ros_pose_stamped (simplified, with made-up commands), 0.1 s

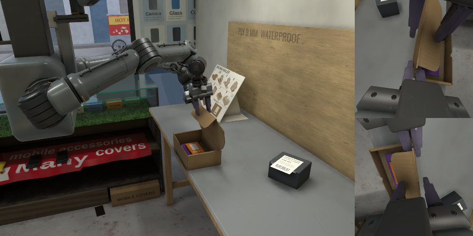R 629 24 205, 12 0 -99, 99 2 13, 44. L 644 96 168, 11 -71 -70, -99 -2 -13, 7. Base. Camera 211 -1048 637, 25 89 -37, 96 -28 -3
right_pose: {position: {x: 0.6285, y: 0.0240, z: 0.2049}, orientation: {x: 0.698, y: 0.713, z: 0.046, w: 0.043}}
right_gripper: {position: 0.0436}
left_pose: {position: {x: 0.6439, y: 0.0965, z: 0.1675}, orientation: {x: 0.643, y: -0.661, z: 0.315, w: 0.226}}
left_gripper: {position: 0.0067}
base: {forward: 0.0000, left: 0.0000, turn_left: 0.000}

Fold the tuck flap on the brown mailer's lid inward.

right_pose: {position: {x: 0.6327, y: 0.0233, z: 0.1869}, orientation: {x: 0.698, y: 0.713, z: 0.047, w: 0.044}}
left_pose: {position: {x: 0.6434, y: 0.0969, z: 0.1679}, orientation: {x: 0.643, y: -0.660, z: 0.315, w: 0.227}}
left_gripper: {position: 0.0000}
base: {forward: -0.0001, left: -0.0002, turn_left: 0.000}
